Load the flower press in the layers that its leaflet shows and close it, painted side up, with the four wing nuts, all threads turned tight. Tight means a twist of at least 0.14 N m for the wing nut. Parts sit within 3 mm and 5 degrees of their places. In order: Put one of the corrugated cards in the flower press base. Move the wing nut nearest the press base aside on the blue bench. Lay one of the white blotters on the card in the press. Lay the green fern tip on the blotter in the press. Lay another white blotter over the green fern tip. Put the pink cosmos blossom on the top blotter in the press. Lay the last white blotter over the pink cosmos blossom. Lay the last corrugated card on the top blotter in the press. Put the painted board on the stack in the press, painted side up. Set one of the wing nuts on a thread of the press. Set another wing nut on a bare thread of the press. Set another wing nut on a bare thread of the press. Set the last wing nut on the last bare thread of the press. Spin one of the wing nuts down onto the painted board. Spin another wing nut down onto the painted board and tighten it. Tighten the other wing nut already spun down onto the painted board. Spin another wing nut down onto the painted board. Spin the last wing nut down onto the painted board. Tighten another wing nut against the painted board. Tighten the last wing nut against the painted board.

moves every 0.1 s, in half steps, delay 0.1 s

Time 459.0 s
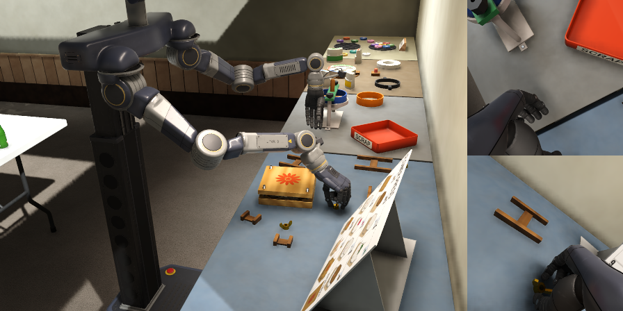C526 R573695565501600500591499458011t515528624i515566626m506544574r490540566l479539560e475635547 L577672679489573433485432428060t515491625i521416625m504416625r488416622l473413609e502632709

Ri500494500
Rt500503500i500495500
Rt500499500i500499500
R496504499t500505499i501494498m500500499
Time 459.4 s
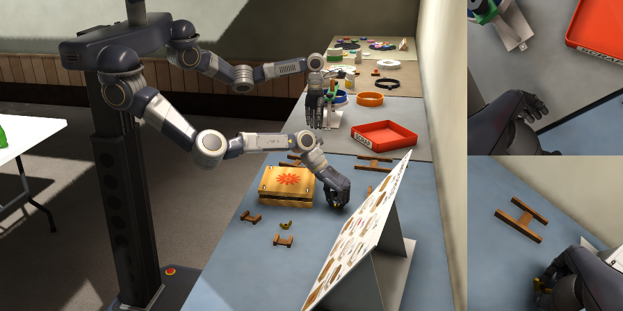C526 R573695565501600500591499458006t515531624i516561626m506544574r490540566l479539560e475635547 L577672679489573433485432428060t515491625i521416625m504416625r488416622l473413609e502632709

Rt501510497i502490496m500500497r500500497l501501498
R496498499t501514496i502486495
R496476499m500500497l501500497
R495448497500498500500t501514496m500500497r500500497l501500497
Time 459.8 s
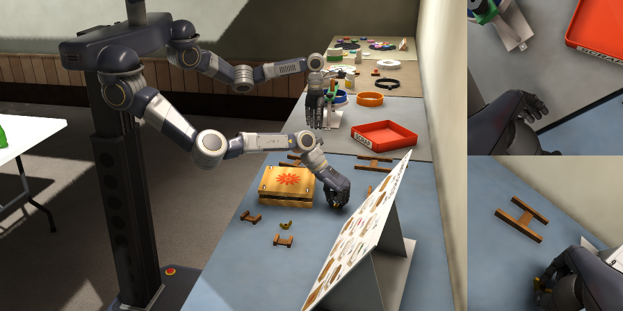C526 R573695565500600500591500458004t516532624i516559625m506544572r490540563l479540558e475635547 L577672679489573433485432428060t515491625i521416625m504416625r488416622l473413609e502632709

R486422496501488497500m500500497
R475410496502472499500m500500497r500500497l500500498e485484448
R462418494500452500500m500500497r500501497l500500498e470488436
R449436494500434500500e457498434
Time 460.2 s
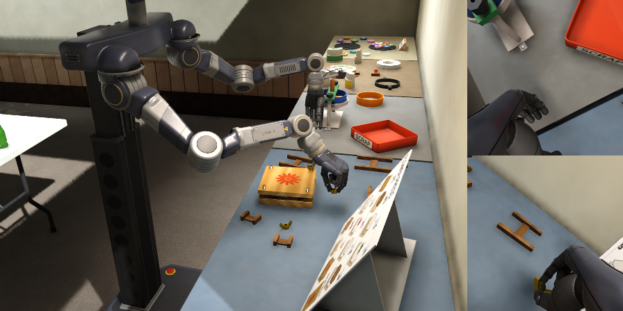C526 R570679565501600500596499471004t516533624i516559625m506544568r490540560l479539555e473633539 L577672679489573433485432428060t515491625i521416625m504416625r488416622l473413609e502632709

R443458494500426500500m500500497r500501497l500501498e452504440
R443472494502424499500
R443486494502424499500
R443496494502424499500m500501497r500501499l500501498
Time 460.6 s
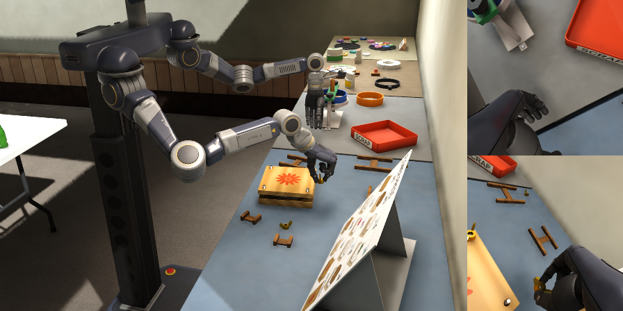C526 R558670564501600500597499525004t516533624i516559625m507544565r490541557l478540553e463633526 L577672679489573433485432428060t515491625i521416625m504416625r488416622l473413609e502632709

R446508495502426499500
R450516496502434499500
R467526496500458500500t500513496r500501499l500501500
R483528499500480500500
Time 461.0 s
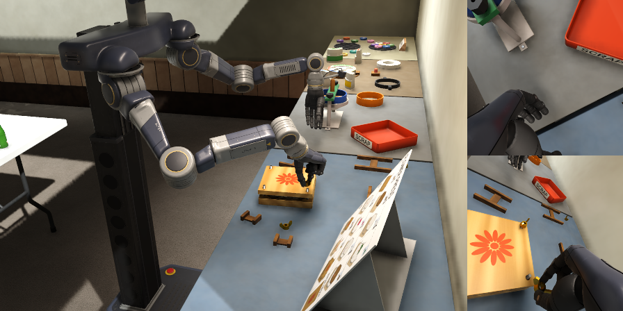C526 R547673563501600501573498569004t516533624i516559625m507545563r490542557l478541551e457635522 L577672679489573433485432428060t515491625i521416625m504416625r488416622l473413609e502632709

R494520500e501500502
hold
hold
hold
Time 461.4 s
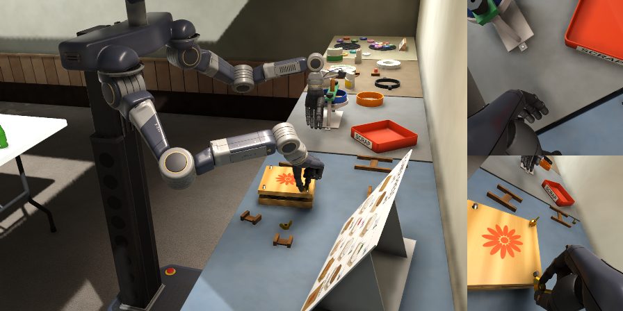C526 R546676563501600501569499572004t515533624i516559625m507545563r490543556l478542551e456636523 L577672679489573433485432428060t515491625i521416625m504416625r488416622l473413609e502632709

hold
R508500518
R517502539
R517508537
R510512522
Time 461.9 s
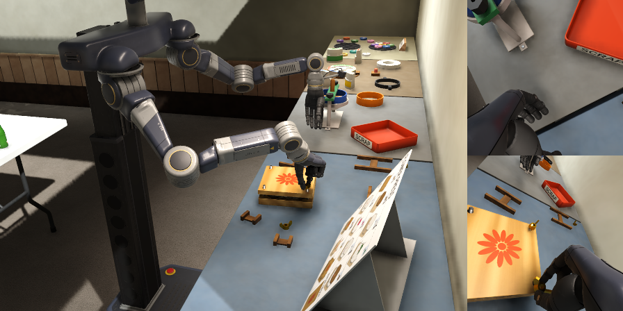C526 R549677568501600501569499572004t515533624i516559625m507545563r490543556l478542551e458636525 L577672679489573433485432428060t515491625i521416625m504416625r488416622l473413609e502632709

R501514508
R496512501500506500500
R496508499500538500500e482534517
R496502499500572500500e470556529
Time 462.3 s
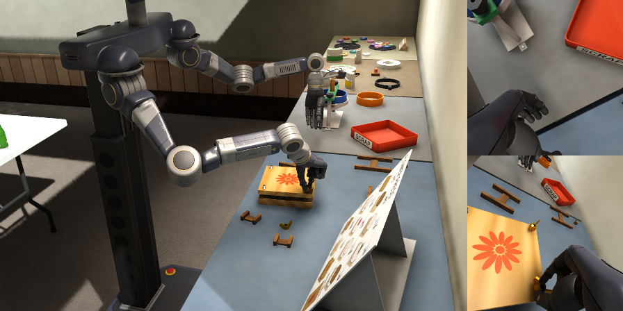C526 R550680570500600501573499568004t515534624i516560625m507545563r490543556l478542551e460637526 L577672679489573433485432428060t515491625i521416625m504416625r488416622l473413609e502632709

R496500499500588500500
R496500499501594502500
R496502499499596503500
R497502499499604503500
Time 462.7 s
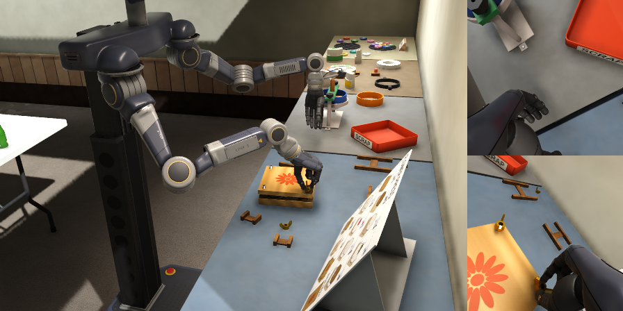C526 R550680570500600501600500510004t514534624i516560625m507545563r490543556l478542551e455646532 L577672679489573433485432428060t515491625i521416625m504416625r488416622l473413609e502632709

R497502499499610503500
R496502499498612501500
R496500499498600501500e558480560
R496500499498558501500
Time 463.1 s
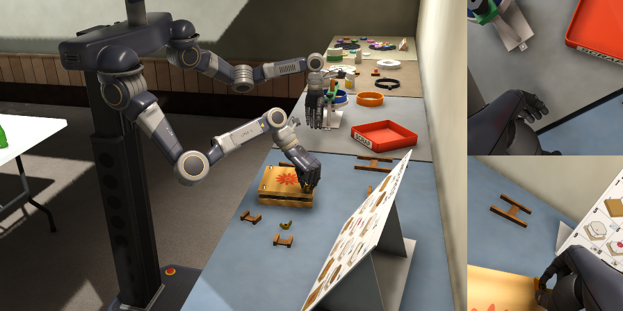C526 R550680570500600501577500436004t514534624i516560625m507545563r490543556l478542551e462648544 L577672679489573433485432428060t515491625i521416625m504416625r488416622l473413609e502632709

R496500499498520501500t503511496i502486495
hold
hold
Rt501508498i501491497
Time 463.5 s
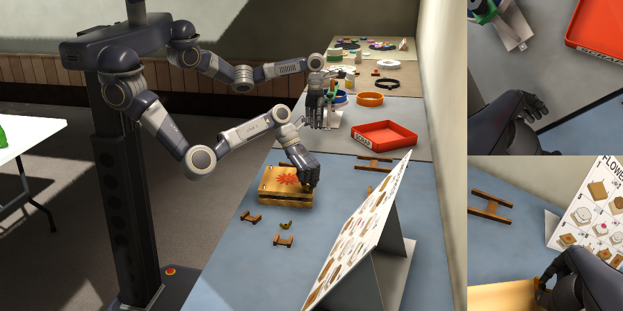C526 R550680570500600500565500424004t515534624i516560625m507545563r490543556l478542551e467646549 L577672679489573433485432428060t515491625i521416625m504416625r488416622l473413609e502632709

Rt499502500i500498500
Rt499499500i500501500
Rt499498500i500502500
Rt499496500i500503500
Rt500494500i500505500m500500501r500500501l500500501
